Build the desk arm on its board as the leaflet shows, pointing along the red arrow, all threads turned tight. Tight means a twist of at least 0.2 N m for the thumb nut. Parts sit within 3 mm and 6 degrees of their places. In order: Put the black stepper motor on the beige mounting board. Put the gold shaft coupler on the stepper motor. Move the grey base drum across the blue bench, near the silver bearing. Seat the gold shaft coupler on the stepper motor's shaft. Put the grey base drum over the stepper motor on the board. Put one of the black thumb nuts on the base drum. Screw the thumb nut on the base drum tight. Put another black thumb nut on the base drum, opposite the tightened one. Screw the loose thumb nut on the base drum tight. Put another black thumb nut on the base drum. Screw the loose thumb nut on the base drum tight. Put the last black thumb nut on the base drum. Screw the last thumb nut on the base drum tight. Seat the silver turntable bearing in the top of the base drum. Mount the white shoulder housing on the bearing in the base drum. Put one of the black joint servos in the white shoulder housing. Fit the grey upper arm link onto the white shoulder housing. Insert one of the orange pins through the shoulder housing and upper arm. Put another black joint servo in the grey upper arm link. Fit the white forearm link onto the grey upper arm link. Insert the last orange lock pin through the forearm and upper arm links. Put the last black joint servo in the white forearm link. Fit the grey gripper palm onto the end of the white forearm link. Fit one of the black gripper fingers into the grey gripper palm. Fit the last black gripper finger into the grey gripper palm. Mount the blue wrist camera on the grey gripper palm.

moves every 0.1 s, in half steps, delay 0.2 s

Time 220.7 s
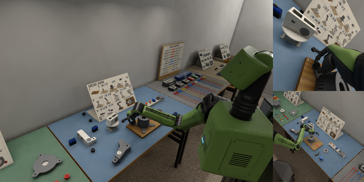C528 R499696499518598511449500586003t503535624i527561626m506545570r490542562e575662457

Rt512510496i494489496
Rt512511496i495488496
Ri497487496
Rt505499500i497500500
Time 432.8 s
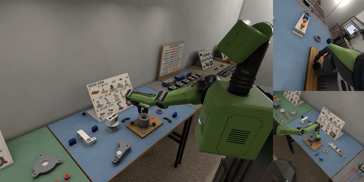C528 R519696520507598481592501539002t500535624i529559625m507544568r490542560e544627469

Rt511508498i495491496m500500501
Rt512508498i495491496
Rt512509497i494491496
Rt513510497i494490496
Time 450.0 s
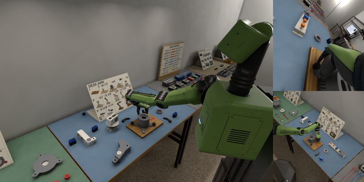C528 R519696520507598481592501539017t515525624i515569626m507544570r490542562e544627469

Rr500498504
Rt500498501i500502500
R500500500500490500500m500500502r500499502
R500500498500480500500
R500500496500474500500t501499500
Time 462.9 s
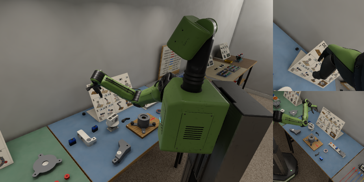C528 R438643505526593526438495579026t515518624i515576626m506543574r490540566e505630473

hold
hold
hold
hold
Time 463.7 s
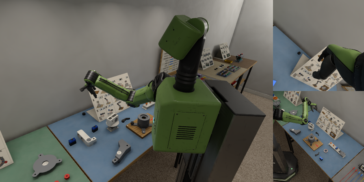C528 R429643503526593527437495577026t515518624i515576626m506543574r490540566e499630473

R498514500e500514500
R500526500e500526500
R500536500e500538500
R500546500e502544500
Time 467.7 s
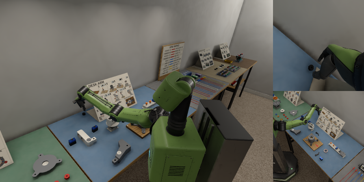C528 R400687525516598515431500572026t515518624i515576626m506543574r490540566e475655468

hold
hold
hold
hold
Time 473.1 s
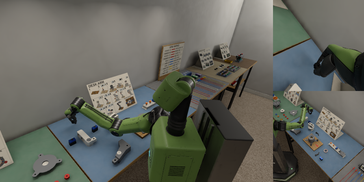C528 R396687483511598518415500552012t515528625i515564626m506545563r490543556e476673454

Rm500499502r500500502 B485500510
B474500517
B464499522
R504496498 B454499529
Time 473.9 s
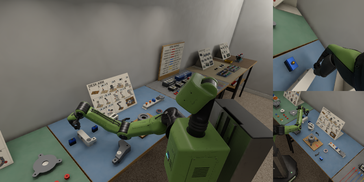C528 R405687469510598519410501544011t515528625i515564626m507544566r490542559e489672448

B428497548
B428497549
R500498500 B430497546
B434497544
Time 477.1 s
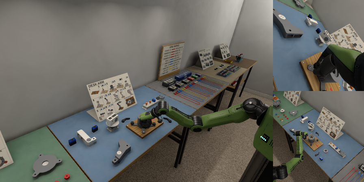C528 R521687478506598520404500527011t516527625i515564626m507544567r490542559e606672472

hold
hold
R496512500
R492524501
R492530501500498500500
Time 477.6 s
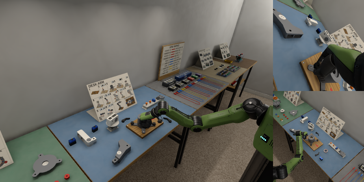C528 R521687478506598520404500527011t516527624i515564626m507544567r490542559e606672472

R496524500
R500514498
hold
hold
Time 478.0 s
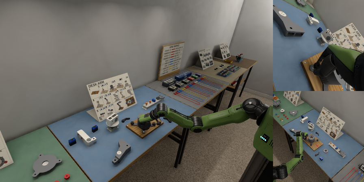C528 R520692478506598520404500527011t516527624i515564626m507544567r490542559e607674471

R500500500
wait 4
R500504500
R502506500
R502506500
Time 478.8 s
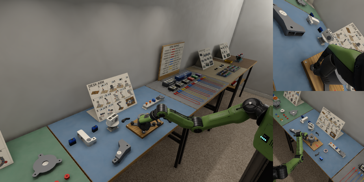C528 R520693478506598520404500527011t516527624i515564626m507544567r490542559e607674471

R500504500
R500506500t500505499
R500506498
R500506498
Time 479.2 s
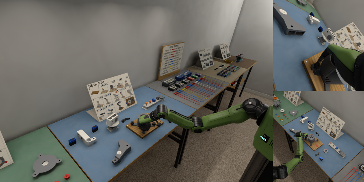C528 R520694478506598520404500527011t516527624i515564626m507544567r490542559e608675472

R500506500
R500508500t501506499i501493498
hold
hold
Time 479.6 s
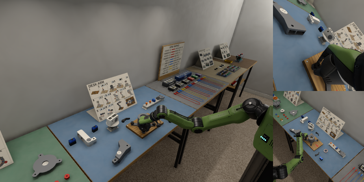C528 R520695478506598520404500526011t515528624i515564626m507544567r490542559e608675472

Rt500505499
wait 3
Rt501506498i501494498m500500501r500500501
Rt500496500i500504500m500500502r500500502
Rt498495500i501505500m500500503r500500503
Rt493497500i507503500m500500503
Rt487502500i512498500m500500503r500499502
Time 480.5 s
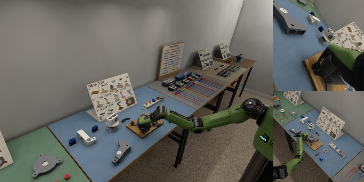C528 R520695478506598520404500527013t515526624i515566626m507544568r490542560e608675472

Rt485506500i515493500r500499502
Rt490508500i510492500m500500502
Rt498509500i502491499
Rt506512500i495489498r500500501
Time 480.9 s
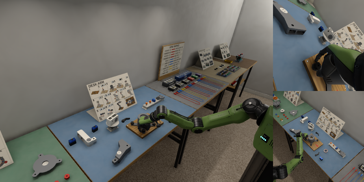C528 R520695478506598520404500526011t501527624i530564626m507543571r490541563e608675472

Rt510513499i493487497m500500501
Rt511507499i494490497r500500501
Ri494491497
Rt510507498i493491496
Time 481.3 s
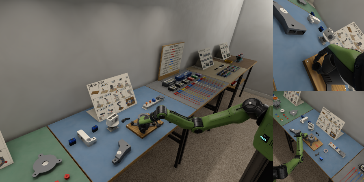C528 R520695478506598520404500526002t502534625i530558626m507543573r490541564e608675471

Rt511508498i493491496m500501501r500500501
Rt512508498i493491496
Rt513509497i493490496
Rt513511497i494489496
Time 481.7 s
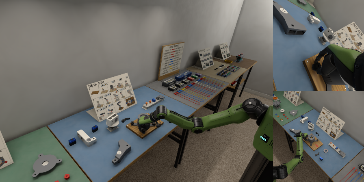C528 R520695478506598520404500526006t505531624i525561626m507544573r490541565e608675471

Rt511512496i495488496
Rt510513496
Rt504498500i497501500
Rt503495500i499504500
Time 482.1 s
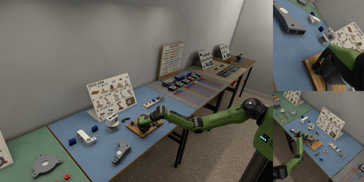C528 R520696478506598520404500526010t513529624i517564626m507544574r490541565e608675471

Rt501495500i499505500
Rt496496500i504503500
Rt488500500i510500500
Rt484505500i515495500
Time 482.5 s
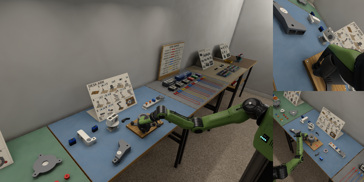C528 R520695478506598520404500526017t516524624i515568626m507544574r490541565e608675471

Rt485508500i514492500
Rt494509500i506491499
Rt503511499i498489498
Rt510513498i493487496
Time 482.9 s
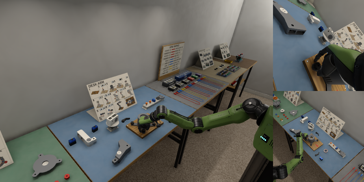C528 R520695478506598520404500526012t501527625i530564627m507544574r490541565e608675472

Rt511508499i493490497
hold
Rt510507499i494491497
Rt511507498i494491496
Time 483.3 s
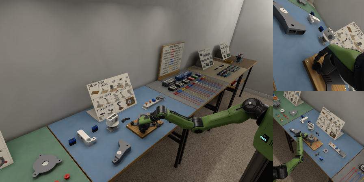C528 R520695478506598520404500527003t502534624i529559626m507544574r490541565e608675472

Rt512508498i493491496
Rt513509497i493490496
Rt513510497i493489496
Rt512511496i494488496
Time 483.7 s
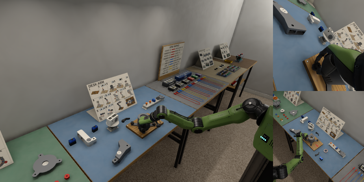C528 R520696478506598520404500526007t506531624i524562626m507544574r490541565e608675471

Rt510512496
Rt505499500i497501500
Rt503497500i499503500
Rt503495500i500505500
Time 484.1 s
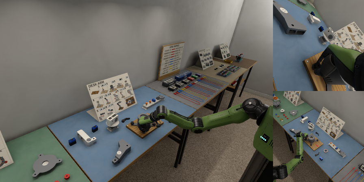C528 R520696478506598520404500526011t514528624i515564626m507544574r490541565e608675471

Rt499496500i502503499
Rt492498500i508501500
Rt485503500i513497500
Rt484507500i515493500
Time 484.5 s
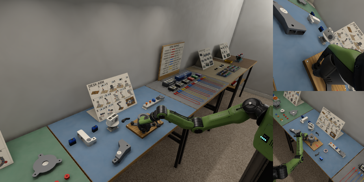C528 R520695478506598520404500526017t517524624i515568626m507544574r490541565e608675472

Rt489509500i509492500
Rt499511500i501490499
Rt507513499i494488497
Rt510513498i492487496
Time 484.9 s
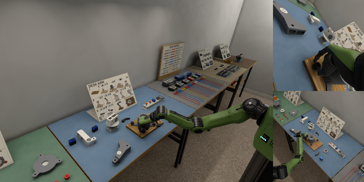C528 R520695478506598520404500526008t499530624i532561626m507544574r490541565e608675472

Rt511507499i494490497
Ri494491497
Rt511507498i494491496
Rt512508498i493491496
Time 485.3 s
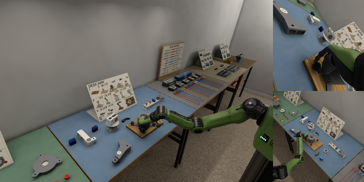C528 R520695478506598520404500527003t502534624i528559626m507544574r490541565e608675472

Rt512509497i493490495
Rt513510497i493489496
Rt513511497
Ri497487496
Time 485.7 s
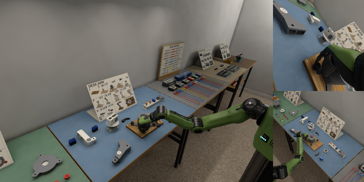C528 R520696478506598520404500526008t507531624i522563626m507544574r490541565e608675471

Rt510512496
Rt505497500i498501500
Rt504494500i498504500
Rt502494500
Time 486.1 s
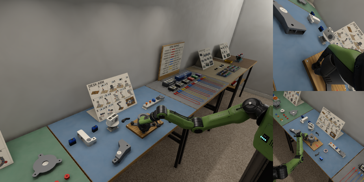C528 R520696479506598520404500527010t513530624i516565626m507544574r490541565e608675472

Rt495496500i505502499
Rt487501500i512499500
Rt483506500i516495500
Rt487509500i512492500
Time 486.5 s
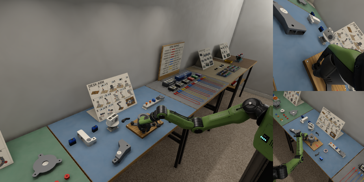C528 R520695478506598520404500526018t514523624i517568626m507544574r490541565e608675471

Rt496510500i504491499
Rt505512499i496489497
Rt510513499i493487497
Rt511508499i494491497
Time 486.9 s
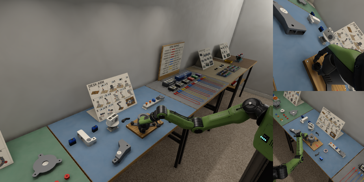C528 R520695478506598520404500526004t499533624i531559626m507544574r490541565e608675471

hold
Rt511507499i494491497
Rt511508498i494491496
Rt511508497i493491496
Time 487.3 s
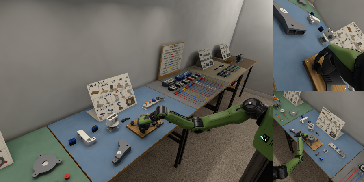C528 R520695478506598520404500526004t503533625i528559626m507544574r490541565e608675472

Rt511509497i493490496
Rt511510496i493489496
Rt510511496
Rt509512496i498488496
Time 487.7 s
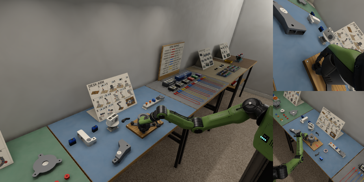C528 R520696478506598520404500526009t509530624i521563626m507544574r490541565e608675471

Rt504498500i498501500
Rt503495501i499504500
Rt502494501i499505500
Rt497496500i502503499
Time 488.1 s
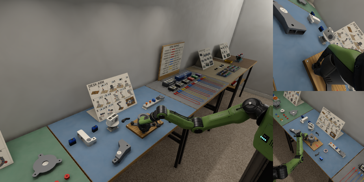C528 R520696478506598520404501526010t515529624i516564626m507544574r490541565e608675471

Rt490499500i509501500
Rt484504500i514496500
Rt484507500i514493500
Rt492509499i508491499
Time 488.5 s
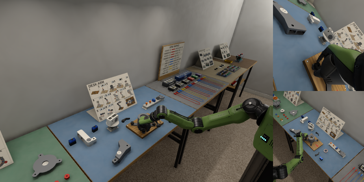C528 R520695478506598520404500526017t513524624i518568626m507544574r490541565e608675471

Rt502511499i500490498
Rt509513499i494488497
Rt510512499i493488497
Rt510507500i494491498
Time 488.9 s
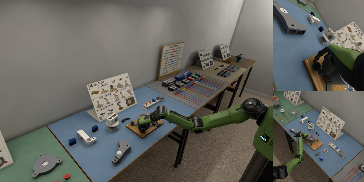C528 R520695478506598520404500526002t501534624i530558625m507544574r490541565e608675471

Rt510506499i494492497
Rt511506498i494492496
Rt511507497i493492496
Rt512508497i493491496
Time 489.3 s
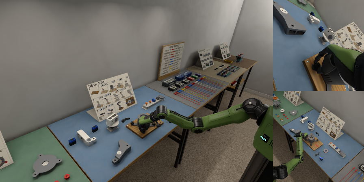C528 R520695478506598520404500526003t503534625i528558626m507544574r490541565e608675471

Rt512509497i493490496
Rt511511496
Rt510512496i497488496
hold
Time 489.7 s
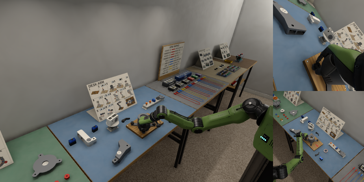C528 R520695478506598520404500526009t510530624i520563626m507544574r490541565e608675471

Rt504497500i498502500
Rt503494500i499505500
Rt500494500
Rt493497500i506502500
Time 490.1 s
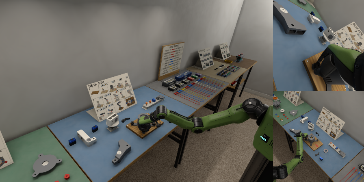C528 R520696478506598520404501526012t516528624i515565626m507544574r490541565e608675471

Rt486502500i513498500
Rt483507500i515494500
Rt488508500i511492499
Rt497510500i502491499
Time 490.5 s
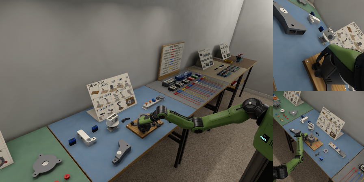C528 R520695478506598520404500526016t507525624i524567626m507544574r490541565e608675472

Rt506512500i495488498
Rt510513499i493487497
Rt511507499i494490497
Ri495491497
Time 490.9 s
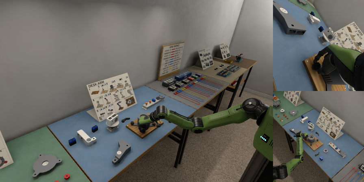C528 R520695478506598520404500526002t501535624i529558626m507544574r490541565e608675472

Rt511506498i494491496
Rt511507498i493491496
Rt512508498i492491496
Rt513509497i493491496
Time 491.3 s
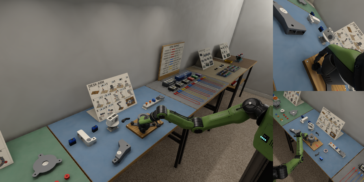C528 R520695478506598520404500527004t504533624i527559626m507544574r490541565e608675472

R502500500t513510497i494489496
Rt512512496i496488496
hold
Rt504498500i498501500
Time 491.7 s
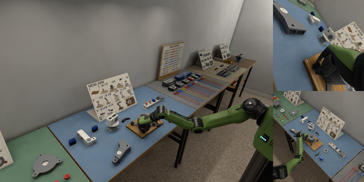C528 R520696478506598520404500526010t511529624i518564626m507544574r490541565e608675471

Rt503495500i499504500
Rt501494500i499504500
Rt496496500i503503499
Rt488500500i510500500
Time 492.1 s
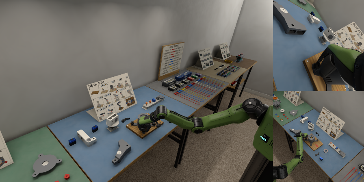C528 R520696478506598520404500526014t517526624i515567626m507544574r490541565e608675471

Rt484505500i515495500
Rt485508500i514493500
Rt494509500i506491499
Rt503511499i498489498
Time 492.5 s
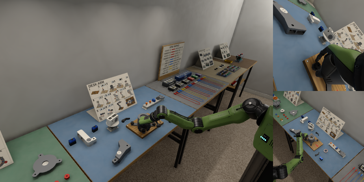C528 R520696478506598520404500527014t503526624i527566626m507544574r490541565e608675472

Rt510513499i493487497
Rt511508499
Ri494491497
Rt510507499i494491497
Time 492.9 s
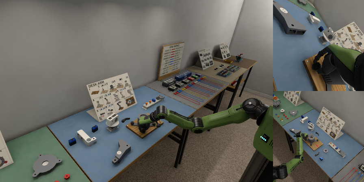C528 R520696478506598520404500527002t502534624i530558626m507544574r490541565e608675472

Rt510507498i493491496
Rt512508498i493491496
Rt513509497i493490496
Rt513510497i493489496
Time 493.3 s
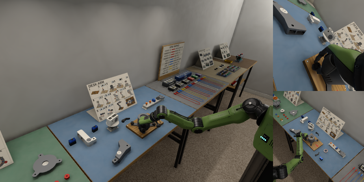C528 R520695478506598520404500526005t504532624i526561626m507544574r490541565e608675472

Rt512511497i494488496
Rt510512496
Rt505499500i497500500
Rt504496500i499503500
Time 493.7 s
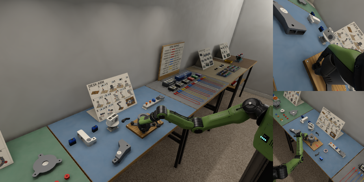C528 R520696478506598520404500526010t512529624i518564626m507544574r490541565e608675471

Rt502494500i499505500
Rt498496500i501503499
Rt491498500i508501500
Rt485504500i514497500
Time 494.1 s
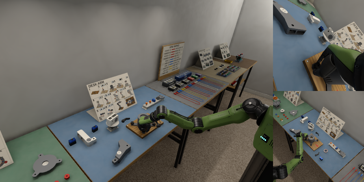C528 R520696478506598520404500526016t517525624i515568626m507544574r490541565e608675471

Rt484507500i515493500
Rt490509499i509492499
Rt500510499i501490498
Rt507512499i494488497
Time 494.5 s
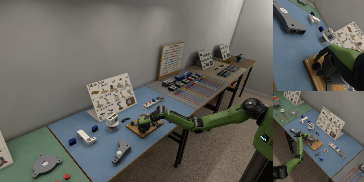C528 R520696478506598520404500527011t501528625i530564626m507544574r490541565e608675472

Rt510512499i493487497
Rt510507500i494490498
Rt510507499i494491497
Rt511507498
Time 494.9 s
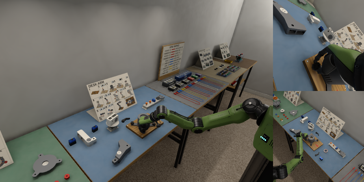C528 R520695478506598520404500527002t502534624i529559626m507544574r490541565e608675472

Rt511507498i493491496
Rt512508497i493490495
Rt513509497i493490496
Rt513510497i494489496
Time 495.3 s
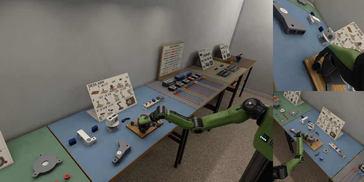C528 R520695478506598520404500526006t505531624i525561626m507544574r490541565e608675472

Rt511512497i495488496
Rt509512496
Rt504497500i498501500
Rt503494500i499504500
